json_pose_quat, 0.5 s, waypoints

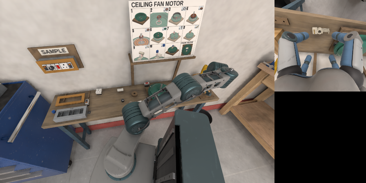R -308 -538 121, 19 -31 -93, 94 -21 26, 100, tips 0 -59 158, 60 0 157, 0 60 158, -60 0 157. Base. Head -78 48. Camera -44 85 701, 14 -66 -74, -98 -21 0
{"arm": {"position": [-0.308, -0.538, 0.121], "rotation": [0.182, 0.777, 0.603, -0.020], "gripper": 0.100, "thumb": [0.000, -0.059, 0.158], "index": [0.060, 0.000, 0.157], "middle": [0.000, 0.060, 0.158], "ring": [-0.060, 0.000, 0.157]}, "base": [0.000, 0.000, 0.000], "head": [-1.360, 0.831]}

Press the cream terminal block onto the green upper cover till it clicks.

{"arm": {"position": [-0.311, -0.543, 0.089], "rotation": [0.166, 0.780, 0.603, -0.018], "gripper": 0.081, "thumb": [0.000, -0.052, 0.158], "index": [0.052, 0.000, 0.157], "middle": [0.000, 0.052, 0.158], "ring": [-0.052, 0.000, 0.157]}, "head": [-1.358, 0.831]}
